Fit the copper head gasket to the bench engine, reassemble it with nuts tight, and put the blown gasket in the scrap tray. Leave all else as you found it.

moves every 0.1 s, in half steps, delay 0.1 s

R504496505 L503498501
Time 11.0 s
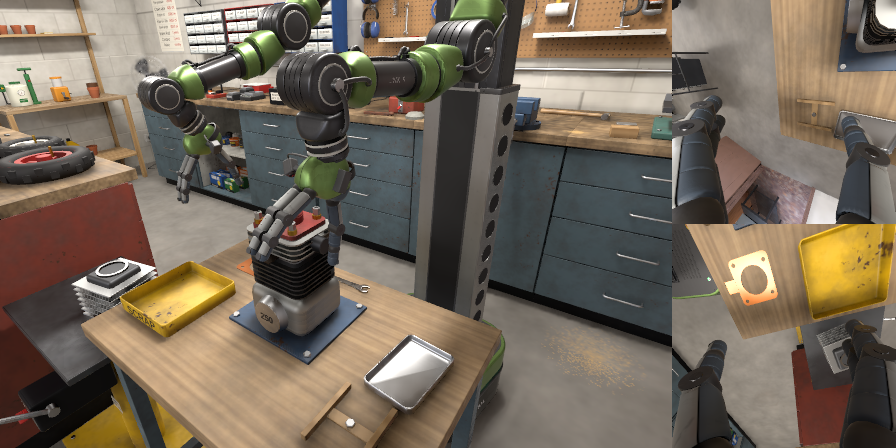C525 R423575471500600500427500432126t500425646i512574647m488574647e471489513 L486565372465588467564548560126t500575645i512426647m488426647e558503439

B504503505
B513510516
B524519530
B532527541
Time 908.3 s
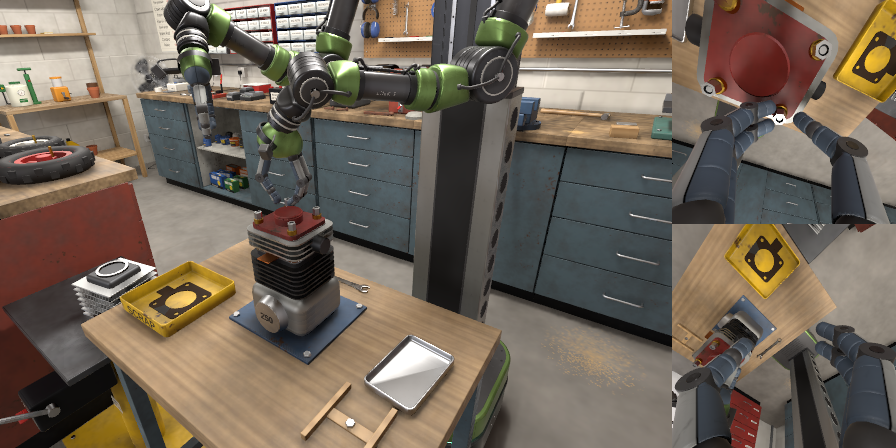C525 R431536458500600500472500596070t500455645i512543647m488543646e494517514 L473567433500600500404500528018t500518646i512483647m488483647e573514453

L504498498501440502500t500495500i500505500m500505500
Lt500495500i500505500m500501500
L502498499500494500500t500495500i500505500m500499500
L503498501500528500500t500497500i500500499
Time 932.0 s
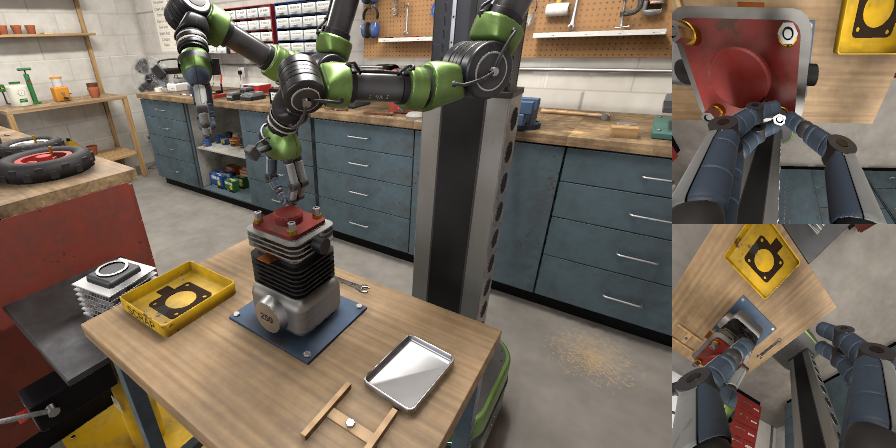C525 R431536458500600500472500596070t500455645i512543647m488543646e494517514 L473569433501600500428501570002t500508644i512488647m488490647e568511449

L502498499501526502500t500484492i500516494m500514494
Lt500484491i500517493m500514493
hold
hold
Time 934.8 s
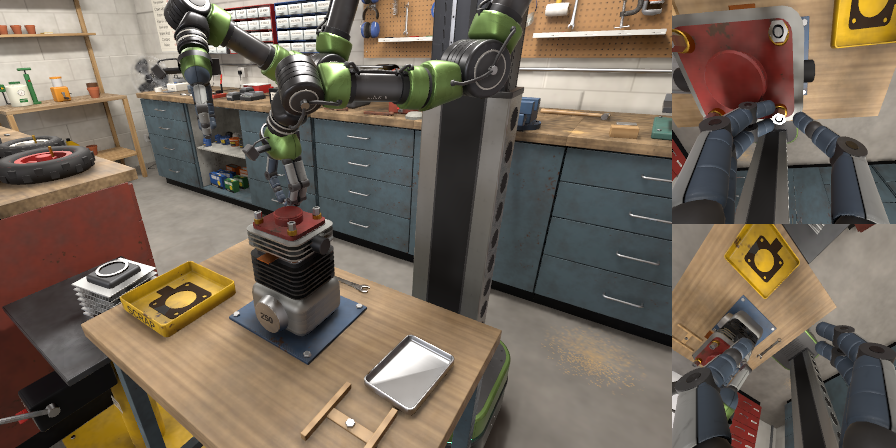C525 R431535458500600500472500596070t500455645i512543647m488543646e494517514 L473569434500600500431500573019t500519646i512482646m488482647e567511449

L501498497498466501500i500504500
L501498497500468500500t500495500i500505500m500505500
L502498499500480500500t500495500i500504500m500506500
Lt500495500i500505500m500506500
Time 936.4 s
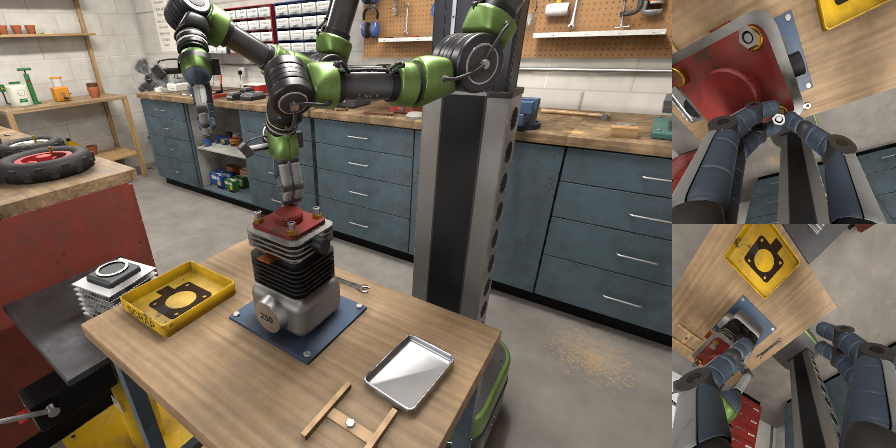C525 R431536458500600500472500596070t500455645i512543647m488543646e494517514 L474569434500600499460501591002t500508645i512487647m488492647e562508447

hold
hold
Li500519491m500512494
L499496498500490500500t500491496i500510496m500506497
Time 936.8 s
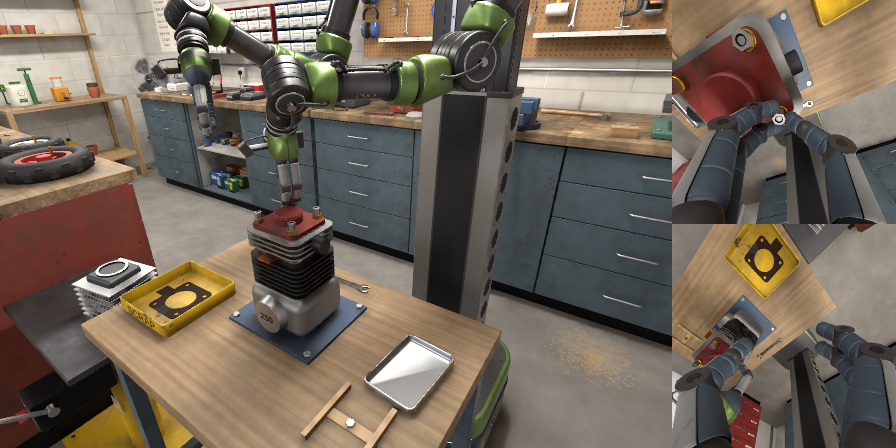C525 R431535458500600500472500596070t500455645i512543647m488543646e494517514 L474569434500600500464500593001t500508644i512487647m488493646e562507446

L499496498500472500500t500501500i500501500m500499500
L499496498501466502500t500502500i500498500m500498500
L499498498501472502500t500503500i500497500m500497500
L501498497t500503500i500496500m500496500
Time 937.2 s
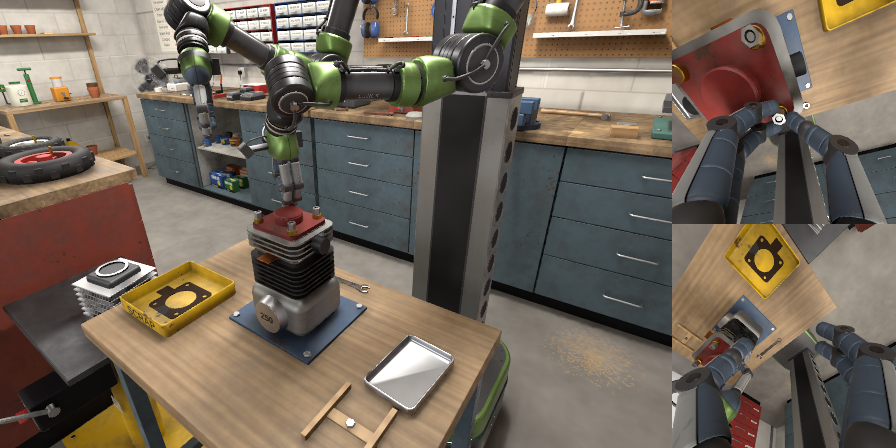C525 R431535458500600500472500596070t500455645i512543647m488543646e494517514 L474569434501600500452500588005t500510645i512485648m488491647e563508447

Lt500507500i500494500m500491500
Lt500507500i500497499
hold
Lt500503501
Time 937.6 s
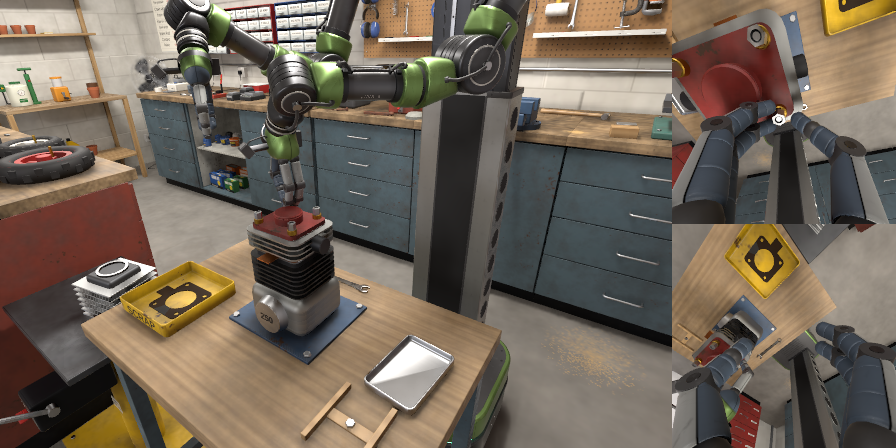C525 R431536458500600500472500596070t500455645i512543647m488543646e494517514 L473568434500600500449500586017t500517645i512483646m488483646e564509447

Li500499500
hold
Li500499501
L504496498
L505480491500498500500i500498501
L506464478500494500500
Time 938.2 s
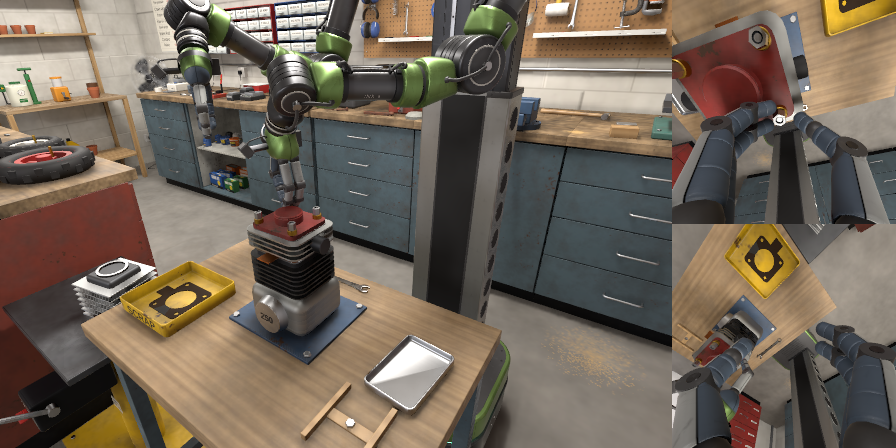C525 R431536458500600500472500596070t500455645i512543647m488543646e494517514 L473568433500600500449500586020t500519646i512483646m488482647e564509447

L511456448499486503500
L516462420499478503500
L521474396497474503500i500501500
L522486387497470503500
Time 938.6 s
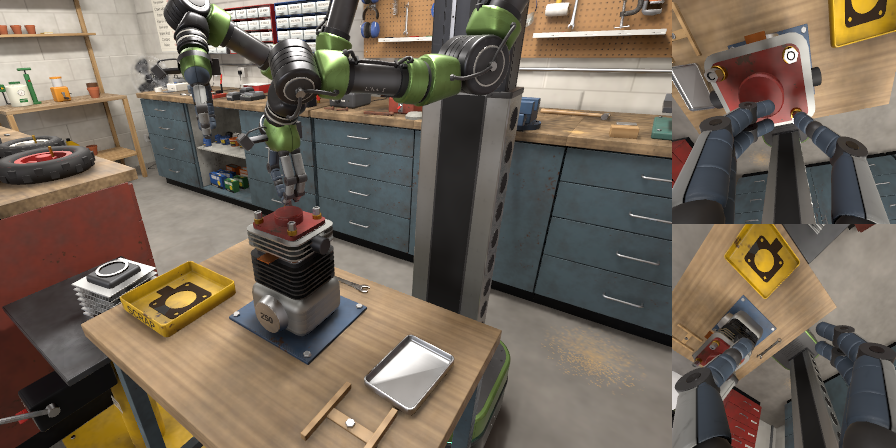C525 R431536458500600500472500596070t500455645i512543647m488543646e494517514 L475562425499600500442500581020t500519646i512481647m488482647e565509445

L521498394497472503500
L517510411498476501500
L513522443
L507530471
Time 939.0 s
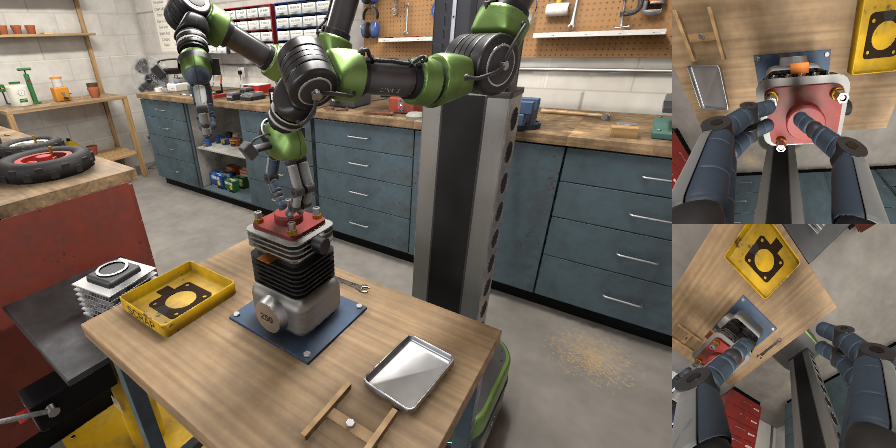C525 R431536458500600500472500596070t500455645i512543647m488543646e494517514 L478562408498600498430500572020t500519646i512482647m488482647e567508440

L505532491
L504528498
L503516501
L503508501
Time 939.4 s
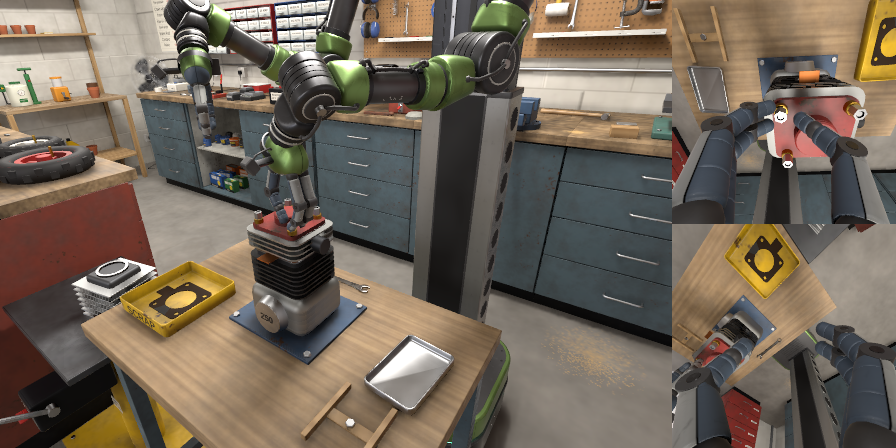C525 R431536458500600500472500596070t500455645i512543647m488543646e494517514 L478567406499600498429500571020t500519646i512482647m488482647e566508438

hold
hold
hold
L502500499501474502500t500494500i500506500m500505500
L500500500501452502500
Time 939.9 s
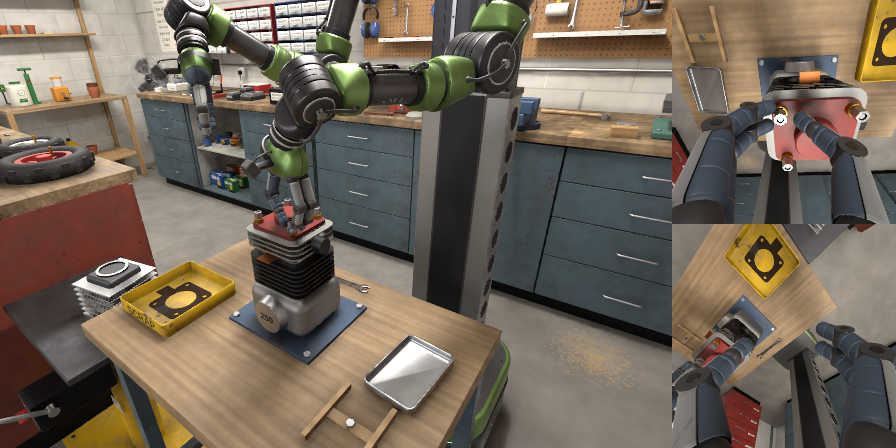C525 R431536458500600500472500596070t500455645i512543647m488543646e494517514 L478568406499600498429500571019t500519646i512483647m488482647e566508438

L500500500501452502500t500494500i500506500m500505500
Lt500494500i500506500m500505500
Lt500494500i500506500m500505500
Lt500494500i500501500m500506500
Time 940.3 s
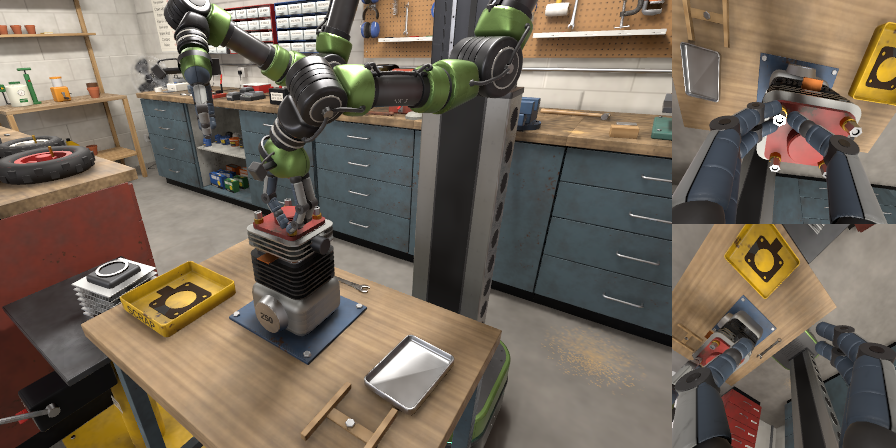C525 R431535458500600500472500596070t500455645i512543647m488543646e494517514 L478568405498600498415500553005t500511646i512489647m488487647e569510440

Lt500499499i500500499m500506499
L501500502500504500500t500497499i500503499m500503499
L503500501500520500500t500491496i500510497m500508497
L503500501500540500500t500484492i500515494m500513494
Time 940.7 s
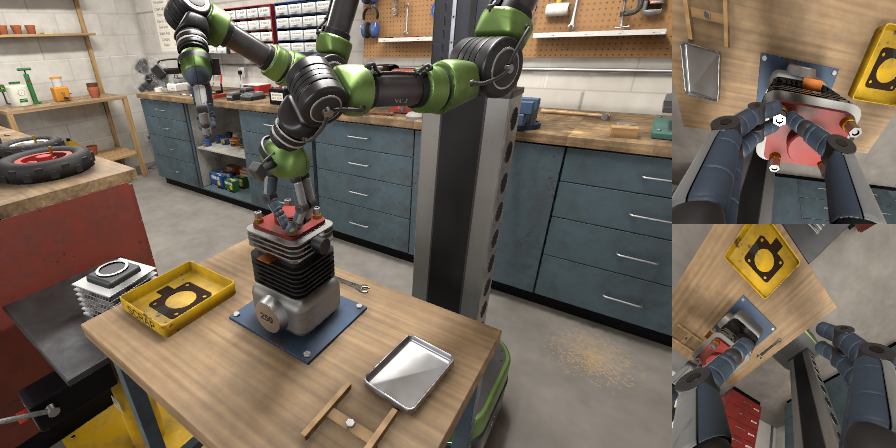C525 R431536458500600500472500596070t500455645i512543647m488543646e494517514 L478568405499600498415500553003t500509646i512489647m488488648e569510440

L503500503498556501500t500480490i500519492m500517492
L503498503498564501500t500482491i500516493m500516493
L503498503499566503500t500485492i500515493m500514493
L505498502501564502500t500483491i500517492m500516492
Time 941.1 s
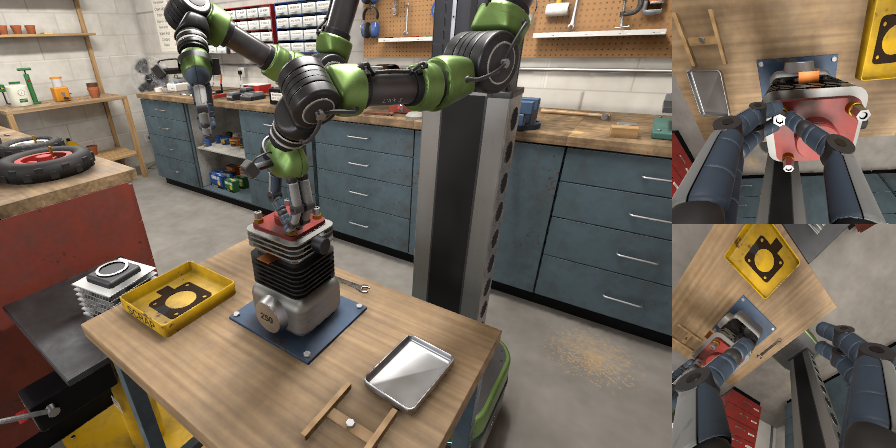C525 R431535458500600500472500596070t500455645i512543647m488543646e494517514 L478568406498600497435501576001t500508645i512490648m488489647e566507438

L503498501501546502500t500481490
L503498501
L502498499501510502500
hold
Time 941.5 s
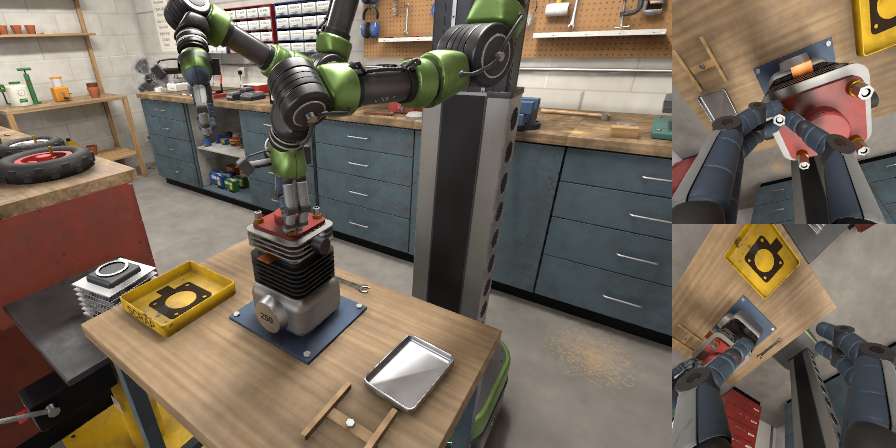C525 R431536458500600500472500596070t500455645i512543647m488543646e494517514 L478568406497600498455501589001t500508645i512490648m488489647e562504435

hold
hold
L500498500501482502500t500484491i500516492m500514493
L500498500502466499500t500494496i500507496m500506497
L500498500503466501500t500507499i500496498m500496498
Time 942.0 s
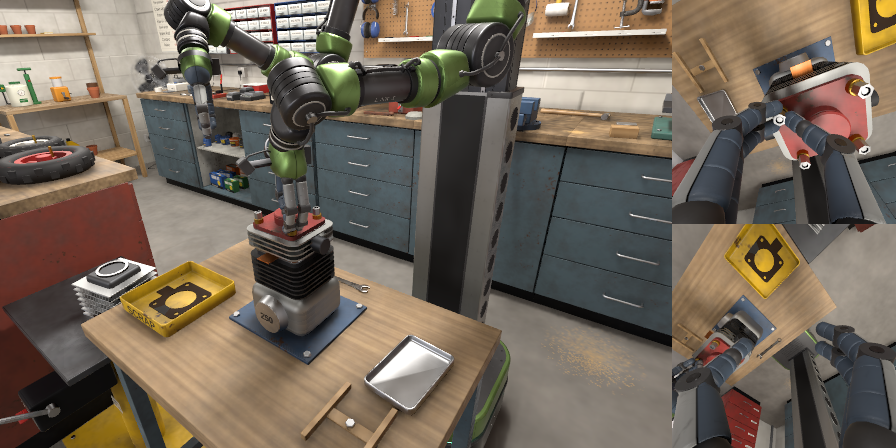C525 R431535458500600500472500596070t500455645i512543647m488543646e494517514 L478568406497600498454501589001t500508645i512490648m488489647e563504435

Lt500511500i500492499m500493499
L502498499501492502500t500512501i500491500m500493500
Lt500507501m500494500
Lt500502500i500498500m500498500
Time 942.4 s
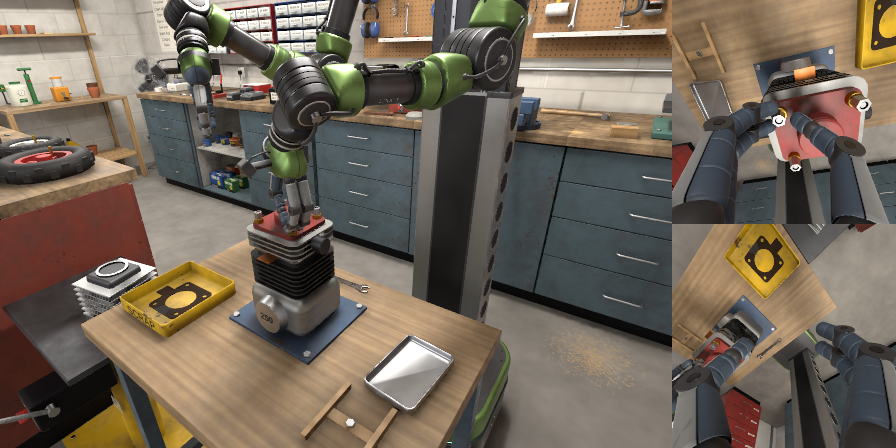C525 R431536458500600500472500596070t500455645i512543647m488543646e494517514 L478568406497600498442500581017t500518645i512484646m488483646e564506436

hold
Lm500501500
hold
hold
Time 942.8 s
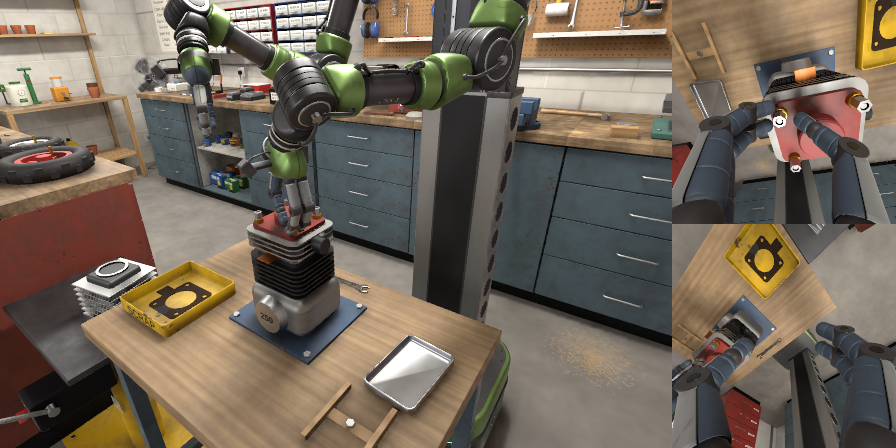C525 R431536458500600500472500596070t500455645i512543647m488543646e494517514 L478569406497600498441500581021t500519645i512482646m488481646e564506436

hold
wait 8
L503498503500504500500t500497500i500504500m500504500
L505498502500510500500
Lt500497500i500504500
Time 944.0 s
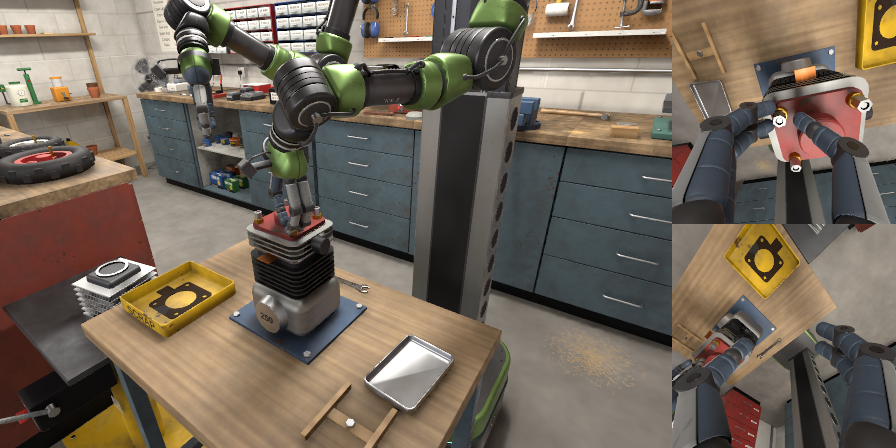C525 R431536458500600500472500596070t500455645i512543647m488543646e494517514 L478569406497600498442500582017t500518645i512483646m488483646e564506436

Lt500497500i500505500m500504500
Lt500497500
Lt500496500i500505500m500504500
L503498501i500505500m500504500
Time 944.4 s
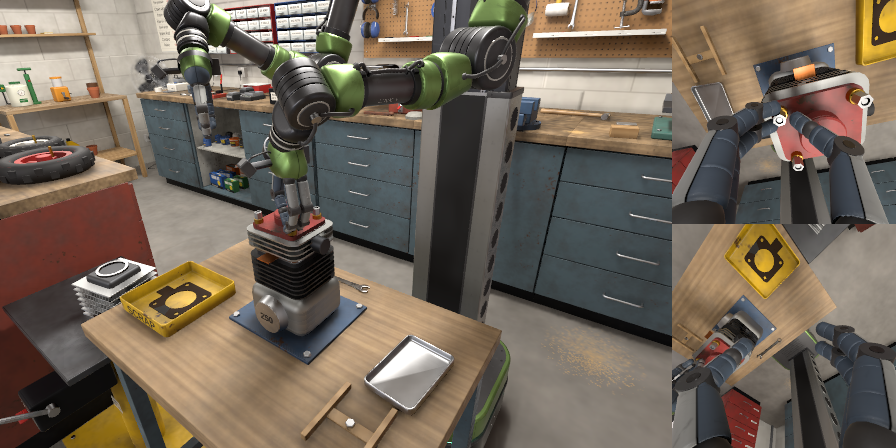C525 R431536458500600500472500596070t500455645i512543647m488543646e494517514 L478569406497600498445500584010t500514645i512488647m488487646e564506436

L503498501500504500500t500496501i500505500m500499500
L503498503498522501500t500496501i500506500
L503498503498542501500t500496500i500501499
L505498502498556501500t500499500i500503499m500501500
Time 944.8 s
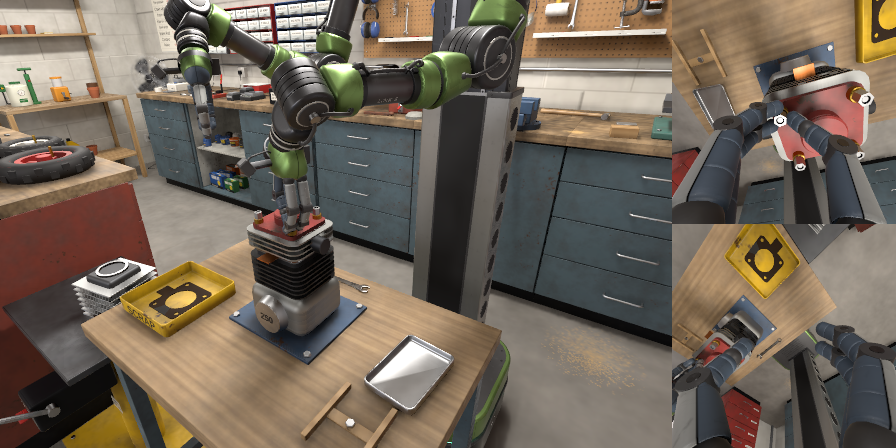C525 R431535458500600500472500596070t500455645i512543647m488543646e494517514 L478568406497600498450500587004t500510646i512491648m488487646e564505436

L505498502501562502500t500493496i500509496m500507498
L507498501501566502500t500488493i500514494m500511496
L505498502501562502500t500488494
L505496502500546500500
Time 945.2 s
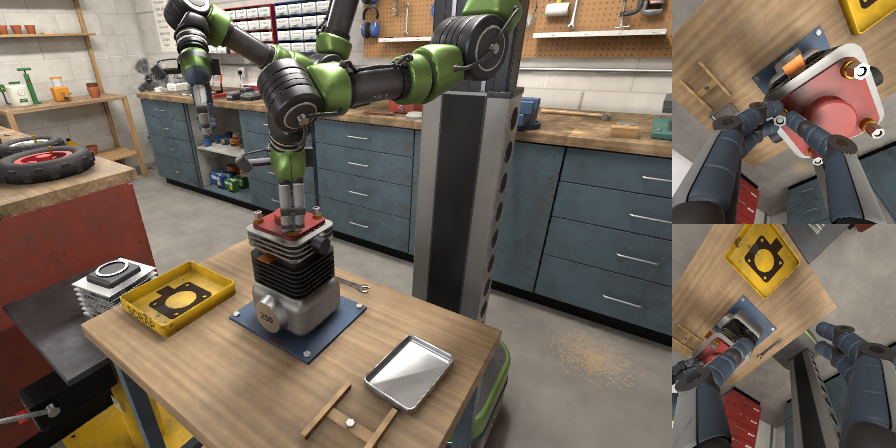C525 R431536458500600500472500596070t500455645i512543647m488543646e494517514 L479569406496600499482500598002t500509645i512491647m488489646e559501433

Lt500487494i500515493m500510496
Lt500484492i500516493m500512495
Lt500483491i500518492m500513494
hold
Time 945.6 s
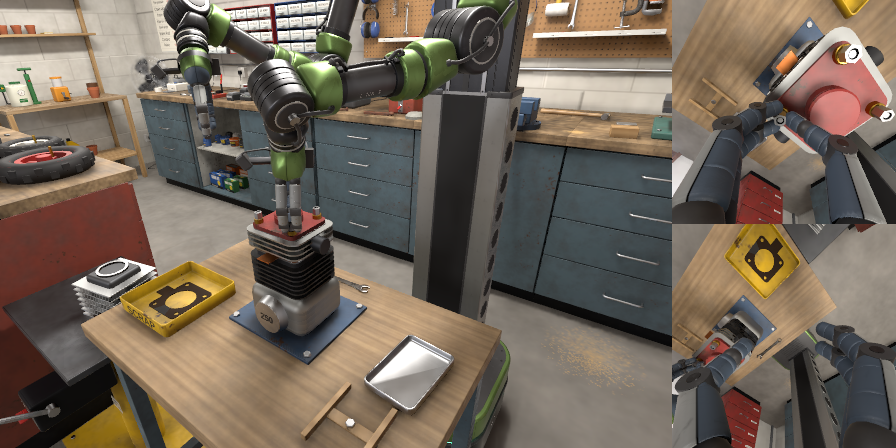C525 R431536458500600500472500596070t500455645i512543647m488543646e494517514 L479569406496600499497501600002t500509645i512490648m488489646e556498432

hold
L503496501501482502500t500485492i500515492m500511495
L501496502501468502500t500495497i500506496m500504498
L501496502500468500500t500506500i500496498m500496500
L503496501502480499500t500510501i500492499m500494500
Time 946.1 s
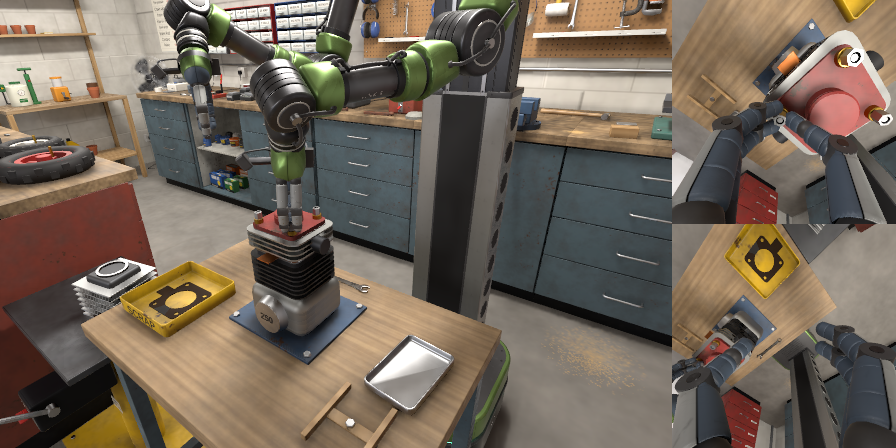C525 R431536458500600500472500596070t500455645i512543647m488543646e494517514 L479569406496600499490501599002t500509644i512490647m488488646e557500433

Lt500511501i500491500m500494500
Lt500507501m500495501
Lt500503501i500497501m500498501
hold
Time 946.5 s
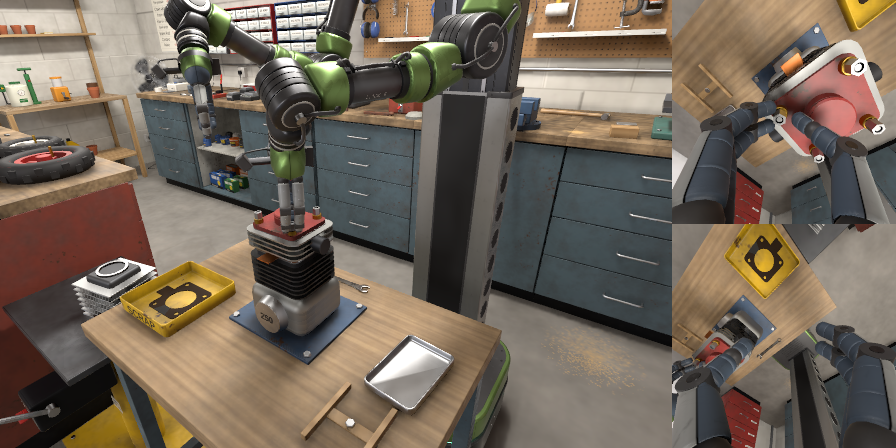C525 R431535458500600500472500596070t500455645i512543647m488543646e494517514 L479568406496600499481500598018t500518645i512482646m488482646e558501433

Li500501500
Li500501500m500501500
hold
hold
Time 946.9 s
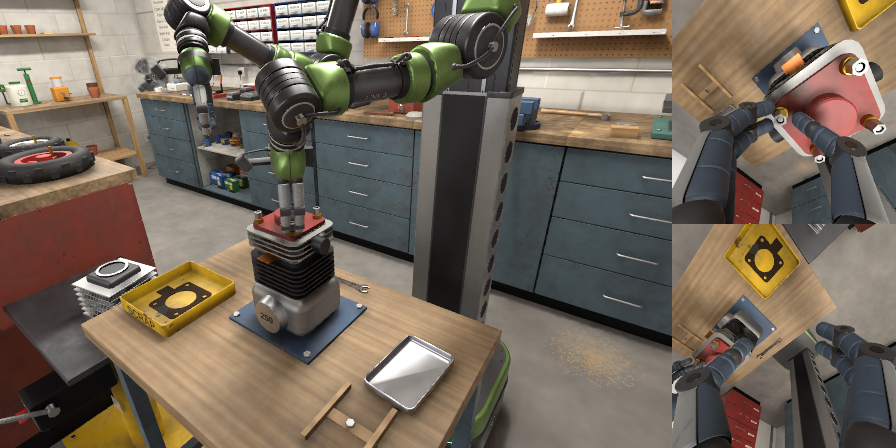C525 R431536458500600500472500596070t500455645i512543647m488543646e494517514 L479568406496600499481500598019t500518645i512482647m488481647e558501433

hold
hold
hold
hold
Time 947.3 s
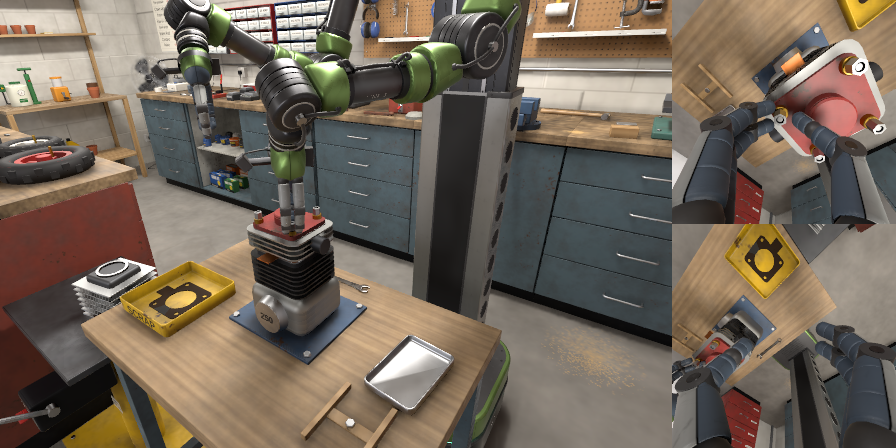C525 R431535458500600500472500596070t500455645i512543647m488543646e494517514 L479568406496600499481500598018t500517645i512482647m488482647e558501433

hold
hold
hold
hold
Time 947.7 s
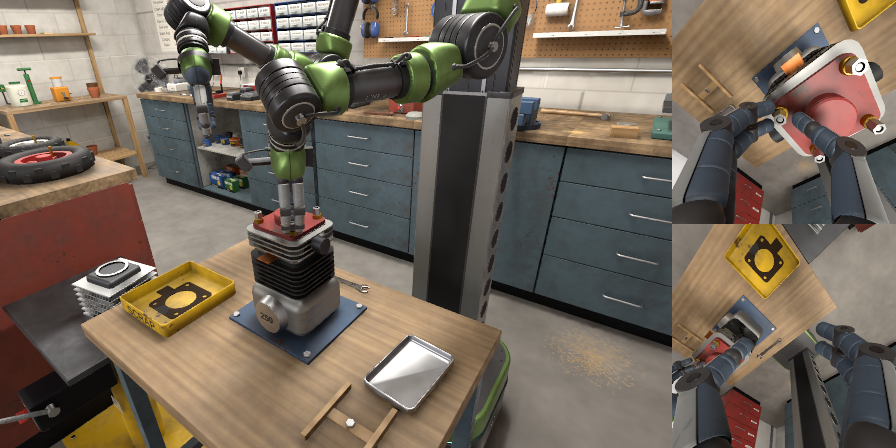C525 R431536458500600500472500596070t500455645i512543647m488543646e494517514 L479568406496600499481500598018t500517645i512482647m488482647e558501433

hold
L500498500500458500500
L498498501499416498500
L498498501499382498500
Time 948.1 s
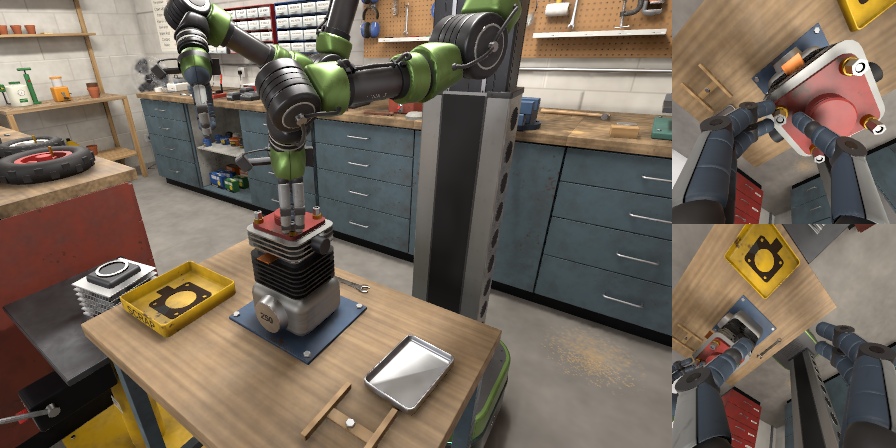C525 R431536458500600500472500596070t500455645i512543647m488543646e494517514 L479568406496600499478500598018t500517645i512482647m488482647e559501433

L498496501502372499500
L500496500503368501500
L499496498503374501500
L500498500503408501500
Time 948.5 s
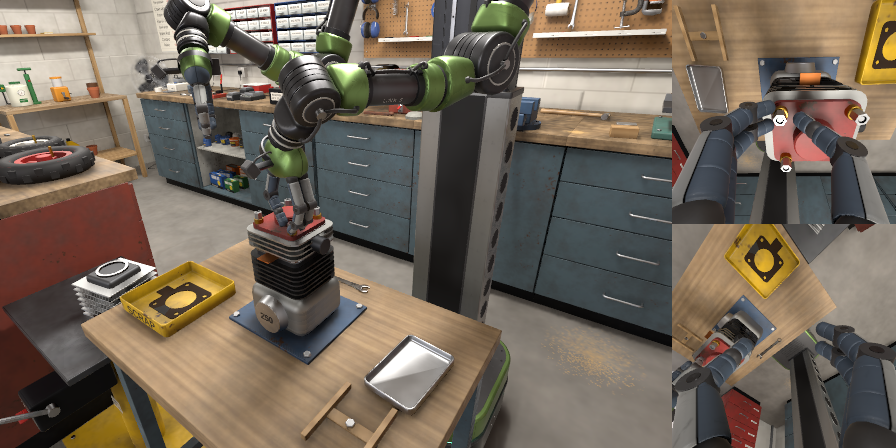C525 R431535458500600500472500596070t500455645i512543647m488543646e494517514 L478568405499600498422501562020t500519646i512482647m488482647e568509439

hold
L502500499501482502500
hold
hold
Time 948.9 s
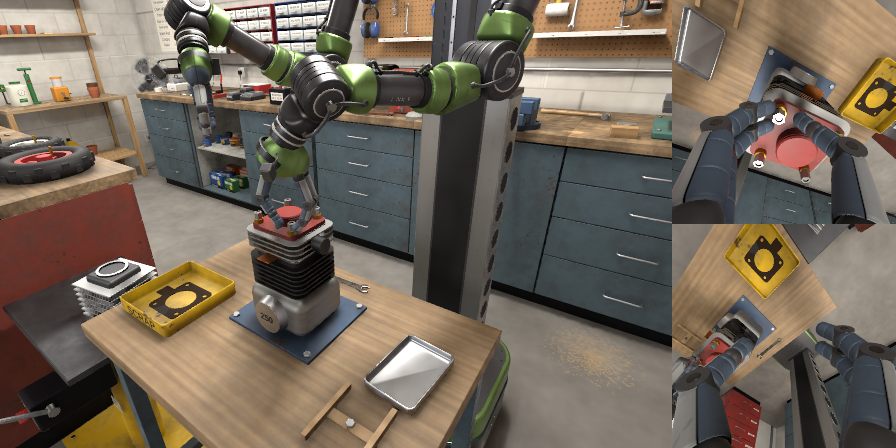C525 R431536458500600500472500596070t500455645i512543647m488543646e494517514 L478568405500600499404500526020t500519646i512482647m488482647e571511443

L503498501
Lt500495500i500505500m500506500
hold
L504500500t500494500i500506500m500506500
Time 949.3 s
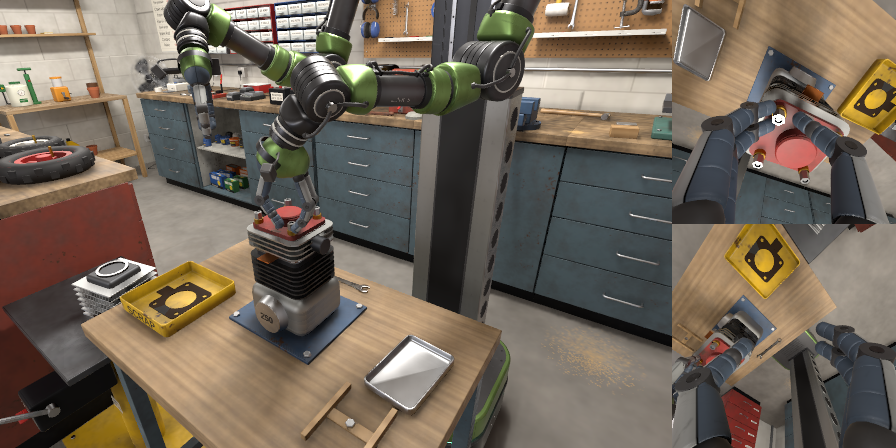C525 R431536458500600500472500596070t500455645i512543647m488543646e494517514 L477568405499600498403500526015t500517646i512484647m488485647e571512443

Lt500494500i500506500m500506500
Lt500494500i500503500m500506500
Lt500494500i500500499m500502500
Li500502500m500503499
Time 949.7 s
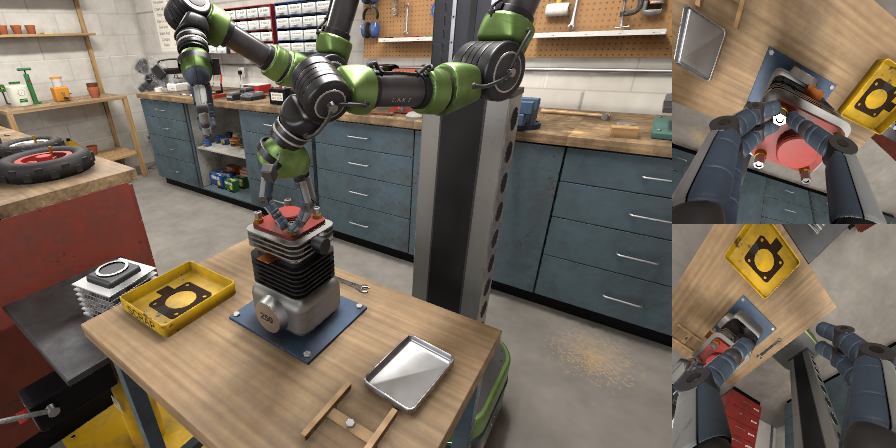C525 R431535458500600500472500596070t500455645i512543647m488543646e494517514 L478568405499600498404500526004t500510646i512488647m488489648e572512443

Lt500493496i500508497m500508496
L503498501500510500500t500487493i500514495m500514494
L503498501498530501500t500485491i500515493m500517492
L503498503498550501500t500487493i500513494m500515493
L503498503498562501500t500488494i500512495m500513494
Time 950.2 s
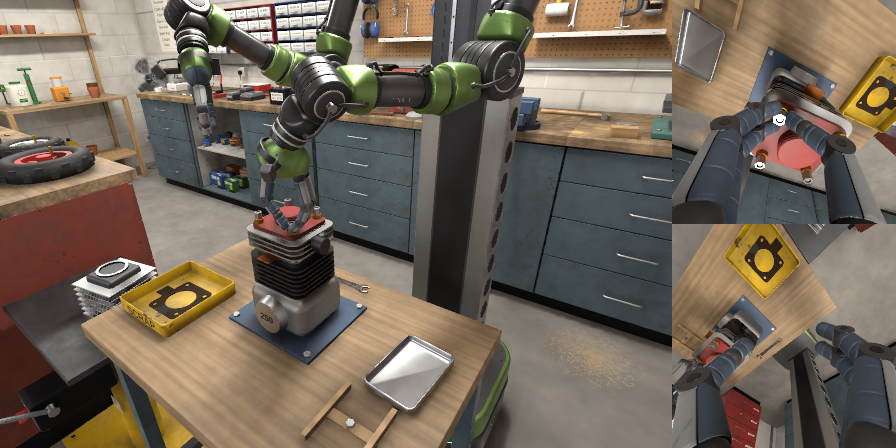C525 R431536458500600500472500596070t500455645i512543647m488543646e494517514 L478568405500600498405500531002t500508645i512489647m488489647e571511442

L503498503499566503500t500486493i500513494m500514494
L503498501499566503500t500484492i500515494m500514494
L503496501499556503500t500482490i500518492m500515493
L502496499501536502500t500483491
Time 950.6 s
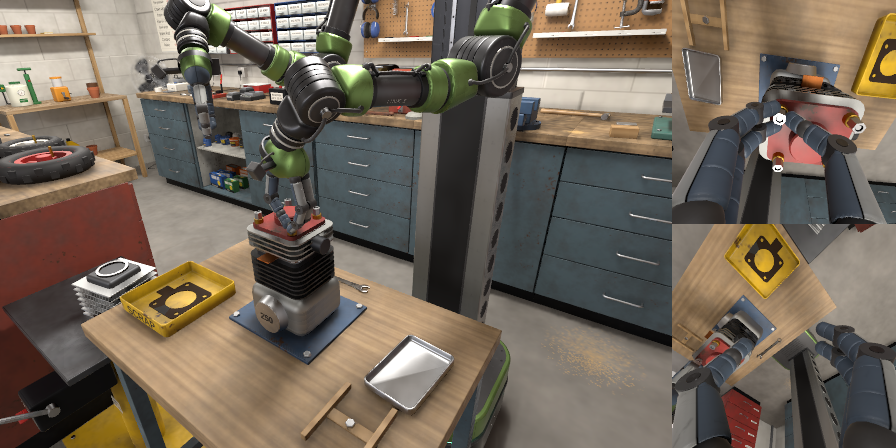C525 R431535458500600500472500596070t500455645i512543647m488543646e494517514 L478569406499600498421501562002t500508645i512488647m488492647e568509439

L500496500501518502500m500513494
Li500520491
hold
hold
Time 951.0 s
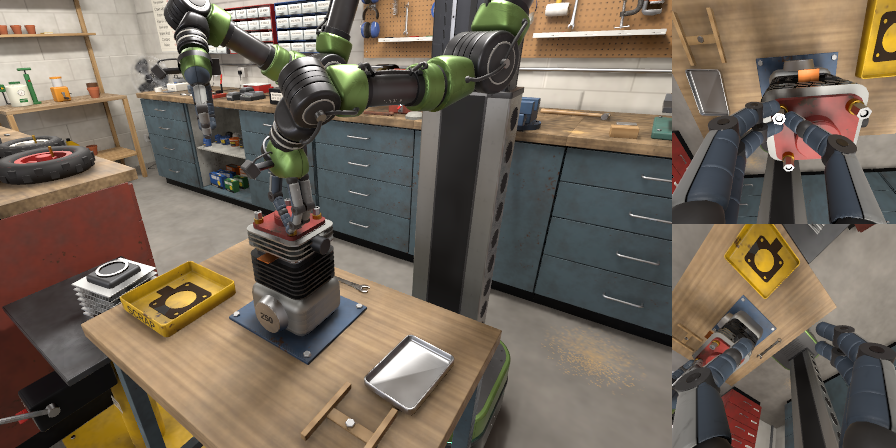C525 R431536458500600500472500596070t500455645i512543647m488543646e494517514 L478569406498600498432500573001t500508645i512487648m488493647e566508438

L499496498501482502500t500491496i500510496m500506497
L498496496501466502500t500501500i500501500m500499500
L498496496501466502500t500502500i500498500m500498500
Lt500503500i500497500m500497500
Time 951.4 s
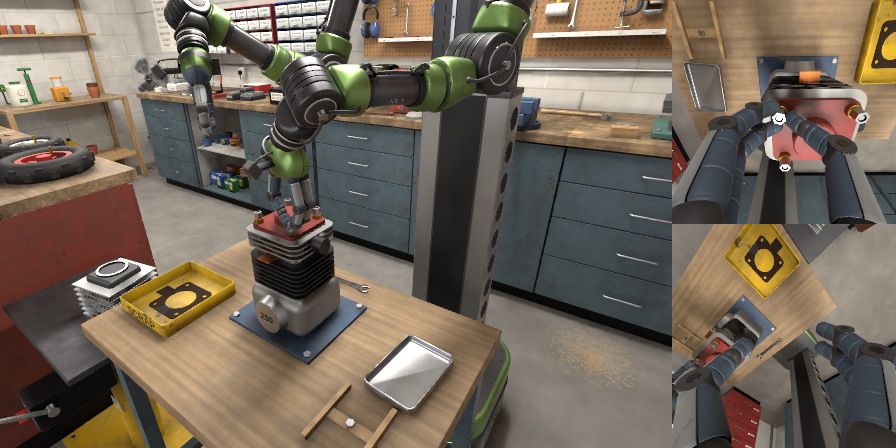C525 R431535458500600500472500596070t500455645i512543647m488543646e494517514 L478569406499600498425500566003t500510645i512487648m488492647e567508438

Lt500503500i500496500m500496500
L501498497498496501500t500507500i500493499m500491500
Lt500507500i500495499m500490499
Li500499499m500491499
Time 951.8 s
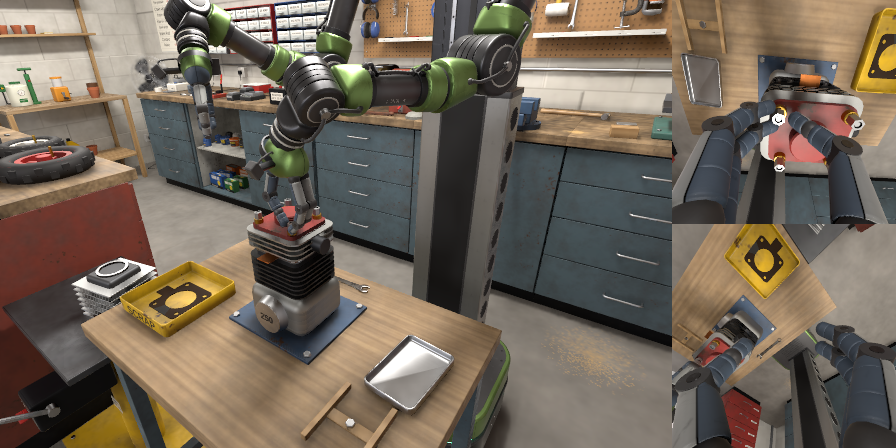C525 R431536458500600500472500596070t500455645i512543647m488543646e494517514 L478568406498600498421500561014t500515645i512481647m488486647e568509439

Lm500495500
Li500502500m500500501
Lt500501501
hold
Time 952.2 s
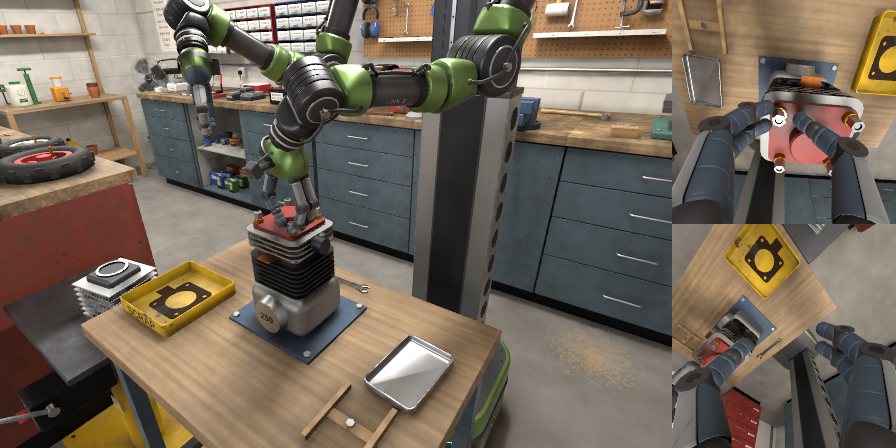C525 R431536458500600500472500596070t500455645i512543647m488543646e494517514 L478568406498600498421500561021t500518645i512481647m488480647e568509439

L503498501500486500500t500496500i500505500m500505500
L502500499502460499500t500495500i500505500m500506500
L502498499502450499500t500495500i500505500m500506500
L502498499503460501500t500495500i500505500m500506500
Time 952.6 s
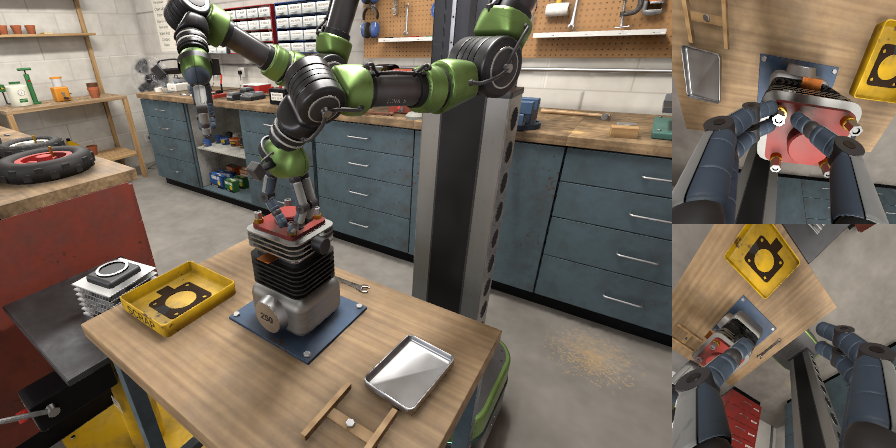C525 R431536458500600500472500596070t500455645i512543647m488543646e494517514 L478569406499600498414500551013t500515645i512485647m488485647e569510440

L503496501501480502500t500495500i500505500m500506500
Lt500495500i500501500m500506500
Lt500495500m500501499
Li500502499m500503499
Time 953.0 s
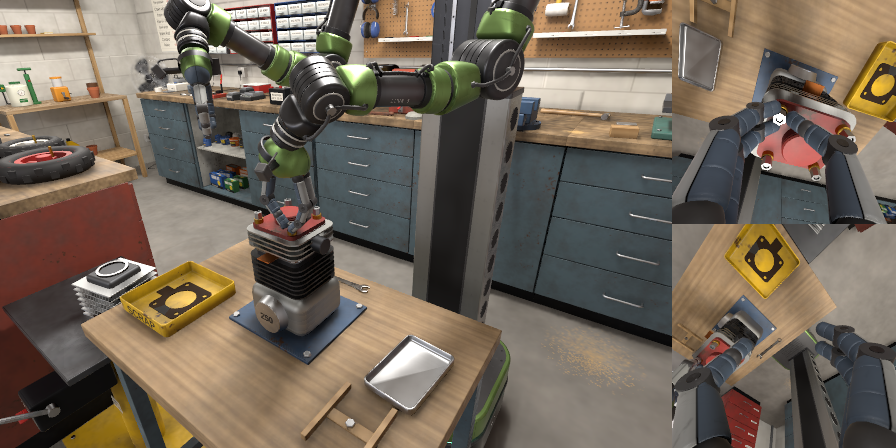C525 R431535458500600500472500596070t500455645i512543647m488543646e494517514 L478568406499600499408500540004t500509646i512488647m488489648e570511441

L503500501500512500500t500494497i500508497m500508497
L503500501498532501500t500488493i500514495m500514494
L505500502498550501500t500483490i500518492m500518492
L503498503498560501500
L503498501498566501500m500516493
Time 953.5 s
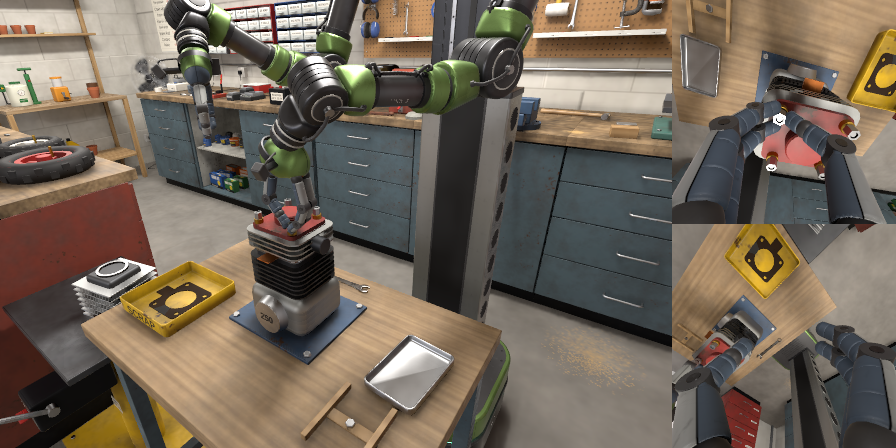C525 R431535458500600500472500596070t500455645i512543647m488543646e494517514 L478568406499600498414500552002t500508645i512488647m488491647e569510440

L503498501499566503500m500515493
L503498501499556503500i500519492
L502498499502536504500
L502498499501518502500i500521490m500510495
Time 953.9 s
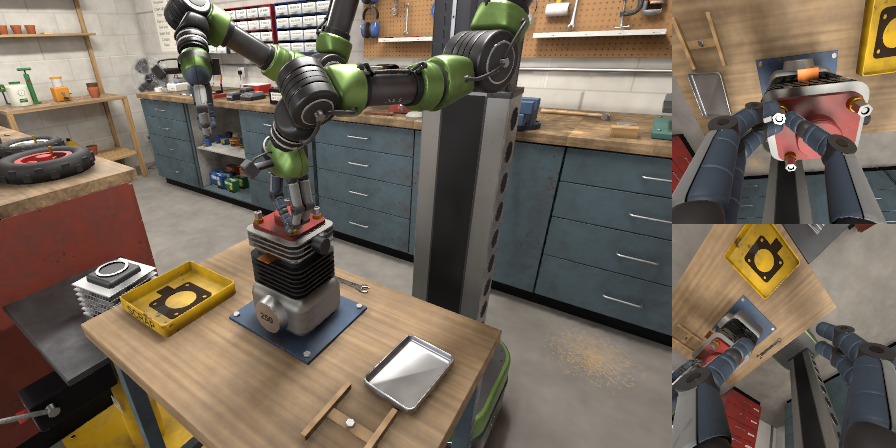C525 R431535458500600500472500596070t500455645i512543647m488543646e494517514 L478569406498600498437501578001t500508645i512487648m488494646e565507437

hold
hold
Lm500508496
L501496497501496502500t500487494i500517493m500506498
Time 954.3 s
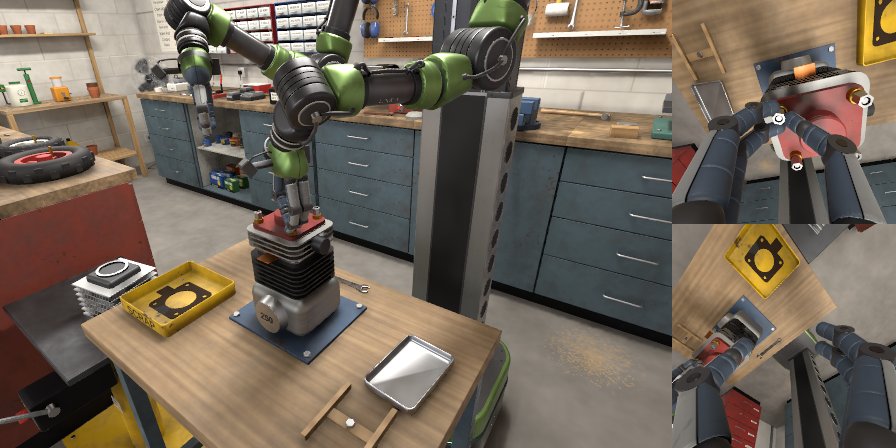C525 R431536458500600500472500596070t500455645i512543647m488543646e494517514 L478569406498600498444500583000t500508644i512487648m488495645e564506437

L499498498501480502500t500496498i500506498m500502499
L499498498501466502500t500501500i500499500m500499500
L499498498500468500500t500502500i500498500m500498500
L499498498500478500500t500503500i500496500m500497500
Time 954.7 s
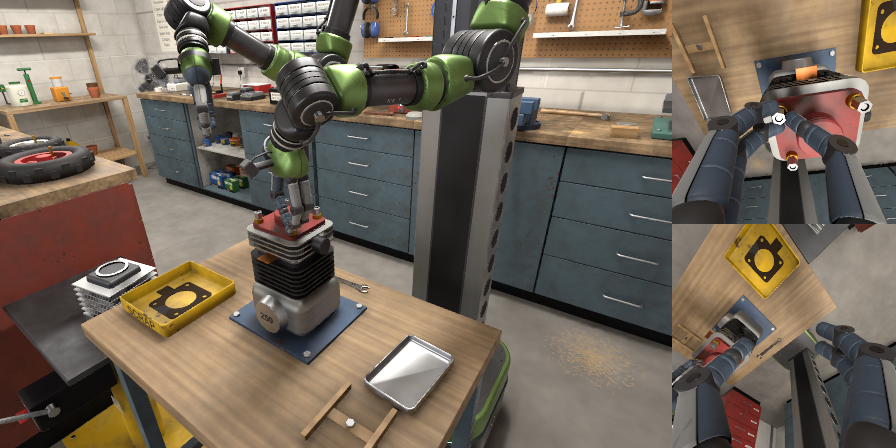C525 R431535458500600500472500596070t500455645i512543647m488543646e494517514 L478569406498600498435500576002t500509645i512486648m488494646e565507437

Lt500504500i500496500m500495500
Lt500508500i500494499m500488500
Li500497499m500486501
Li500500499m500487501
